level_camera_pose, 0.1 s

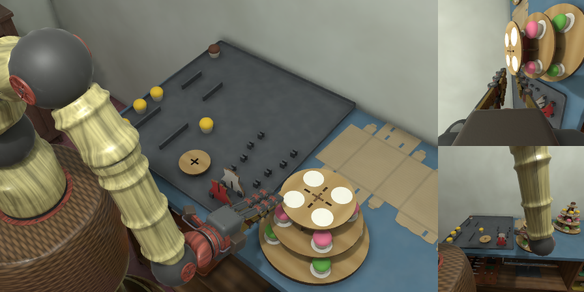R 47 897 639, 66 32 68, -22 95 -23, 22. Base. Camera 1899, -5 74 67, 100 7 0
R512724410566532568478595477022 B500500500

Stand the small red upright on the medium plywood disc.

R508727415561548563468588465022
